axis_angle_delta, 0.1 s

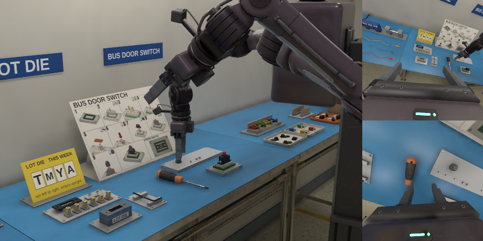R 475 -25 994, 0 0 -100, 25 -97 0, 47. L 255 463 1328, 73 -22 -64, -16 -97 16, 110. Base. Camera -199 1287 1510, 44 -86 -26, -89 -46 0

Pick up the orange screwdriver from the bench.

right position: 1.6 2.1 -0.7; rotation: -0.01 0.01 -1.00 8.0
left position: 0.0 0.0 0.0; rotation: 0.34 -0.89 -0.30 0.1
base: 0.0 0.0 0.0
